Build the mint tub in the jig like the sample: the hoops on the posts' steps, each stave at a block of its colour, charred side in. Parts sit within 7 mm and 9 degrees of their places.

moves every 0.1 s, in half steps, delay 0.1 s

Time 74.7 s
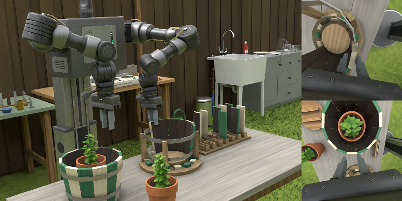C513 R451605605501600500425501566030e401509581 L496627692509599489438514577024e541530712

L543434533500478503504
L572454551499464506500
L593480563500454507500e572474621
L604498571502448509500e571488642
L607500572500446507500e561490652
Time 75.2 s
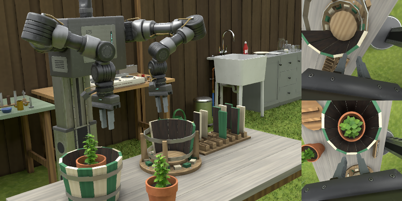C513 R451605605501600500425500566030e401508581 L510616703508599491420512558028e551518727

L603502573500446507500e547498655
L603496570500446507503e533490649
L600498569502446506500
L603500570501448504500
L605500568501446504500
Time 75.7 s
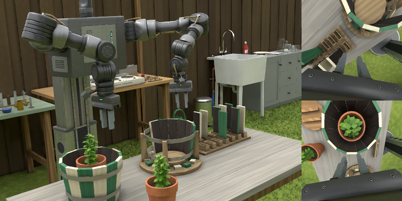C513 R451605605501600500425501566030e401508581 L535616720505600494402506517031e561516764

L606502570502446506500
L604500571502446506500
L603498570502448503500
L603498570502446503500e486510574
L602500568504446502503e487512552
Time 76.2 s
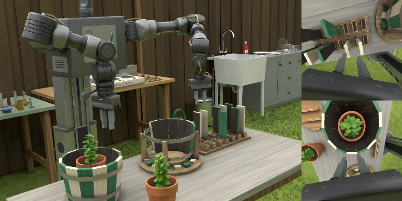C513 R451605605501600500425501566030e401508581 L561616738502600497404501472031e560517791

L602506571504446502500
L598514566504450502500
L568538546503466500500
L534564522503484500500
L508572504
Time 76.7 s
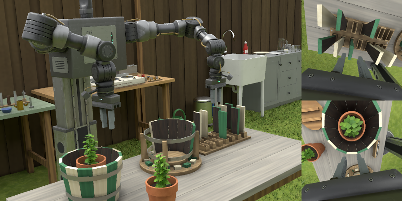C513 R451605605501600500425501566030e401509581 L581621753500600500421500438034e557520800

L502560499
L499536498499500498500
hold
hold
hold
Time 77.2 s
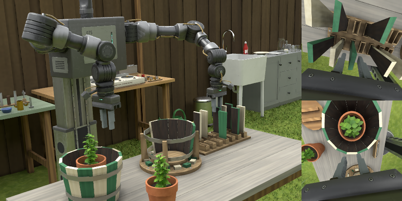C513 R451605605501600500425501566030e401509581 L582631753500600500422500437034e558526796

hold
hold
L499500498500500500466
hold
hold
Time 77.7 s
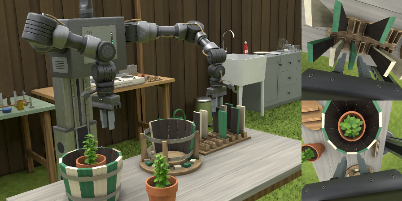C513 R451605605501600500425501566030e401509581 L582631753500600500422500437025e558526797

hold
hold
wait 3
L500474500
L500446500
L500408500e493452523
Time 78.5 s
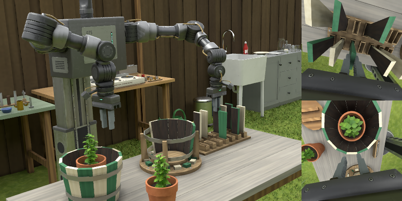C513 R451605605501600500425501566030e401509581 L582630753500600500422500437011e558526797

L498384501e491444524
L500364500e489438526
L495360496501496502500e489438518
L471370479501482502500e491430504
L444390460501468502500e493426488
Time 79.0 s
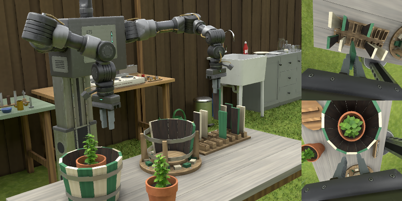C513 R451605605501600500425501566030e401508581 L582603753500600500422500437011e556513803

L421420442502454499500e498436471
L411448432500446500500e501446459
L404472430501440502500e505454444
L407484430500440503500e506462435
L404492430500440503500
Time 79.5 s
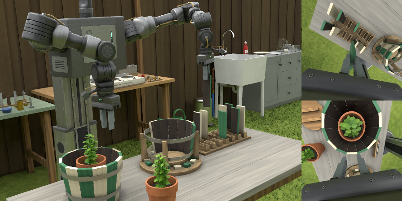C513 R451605605501600500425501566030e401509581 L564585739501600500451501413011e555498796

L404496427498440501500
L403498428500440500500
L403500428500442500500
L403500428498442501500e496480395
L404500430500442503500e488480388
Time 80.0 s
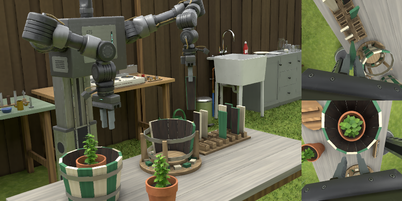C513 R451605605501600500425501566030e401508581 L542583722501600500499500400011e557493776

L405500431500440503500e482480388
L405500431498440501500
L405500431500440500500
L404498430500440500500
L406498429500440500500
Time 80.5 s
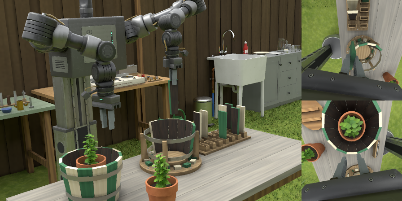C513 R451605605501600500425501566030e401508581 L519584705500600500546500411011e553489748

L406500429498440501500e446492390
L408500432498442501500e440490398
L412500437498444501500
L427498447500454500500
L445498461500466500500
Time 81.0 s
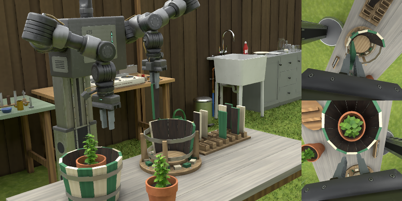C513 R451605605501600500425501566030e401509581 L497584687500600500582500443011e540487721

L471500479498482501500
L490500493498492501500
hold
hold
hold
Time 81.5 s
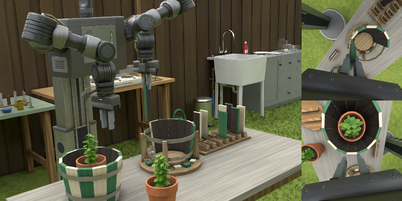C513 R451605605501600500425501566030e401508581 L489584682500600500590500457011e535487714

L498520501499500496500
L497542502498502494500
L494568505496502491500
L495580504496500491500
L494594505494500489500
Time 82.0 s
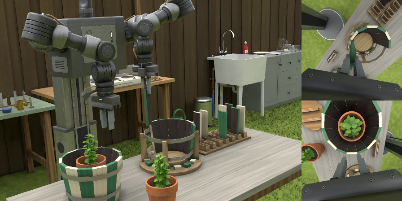C513 R451605605501600500425501566030e401508581 L489591682503600499590496457011e534493710

L495600504494500489500e478578454
L495598504496500491500e481580462
L498592501495500494500e484580472
L500580500e489572483
L501568502498500497500
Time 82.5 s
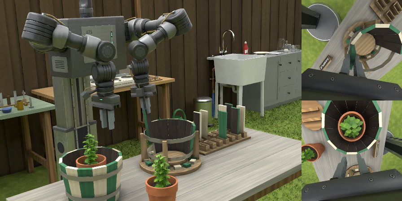C513 R451605605501600500425501566030e401508581 L488614683511599495590488457011e529512700

L502552499
L502542499
L502534499
L503530500
L501518502
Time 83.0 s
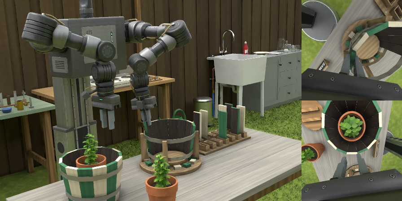C513 R451605605501600500425501566030e401509581 L488628683512599494589486457011e528524698

hold
hold
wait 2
L500500500500500500513
hold
hold
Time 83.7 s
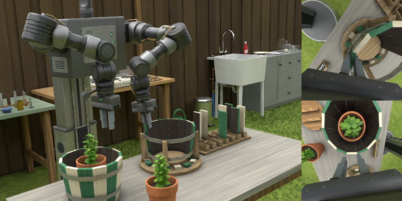C513 R451605605501600500425501566030e401509581 L488630683512599494589486457011e528526698

hold
hold
hold
L497476502
L496454505500502500503
L510434513503512500500
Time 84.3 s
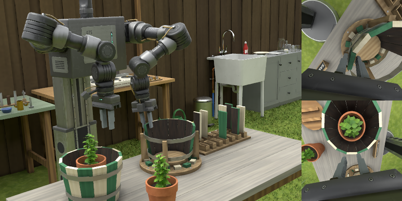C513 R451605605501600500425501566030e401509581 L488629683512599494589486457024e528525698

L531432524504524499504
L559450541507544500500e554442554
L581476557508558501500
L592496565511568502500
L594502567510570503500
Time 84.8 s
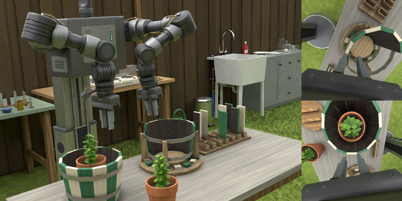C513 R451605605501600500425501566030e401508581 L497616690511599495575488435028e538512708

L592500565508572501500
L591500564508572501503
L591500564507572500500
L591500564507572500500e551512637
L592500565507572502500e541510640
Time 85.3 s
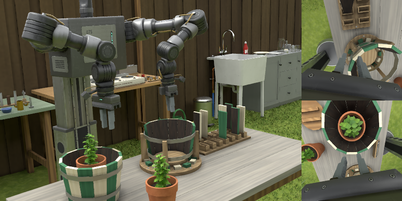C513 R451605605501600500425501566030e401508581 L520616706507600497526495403031e555512738

L594500567507572502500e530512638
L595498566504572502500e517506628
L591500564504572502503e510520626
L588500563505572504500e501518607
L590502565505572504500e496510594
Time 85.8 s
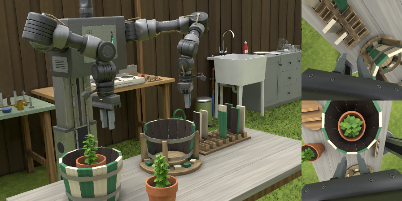C513 R451605605501600500425501566030e401508581 L542616722503600498467499406031e562515771

L592508565504572502500
L586518557501566502500e492516566
L555544539501544502500e497534535
L522564516
L501568502
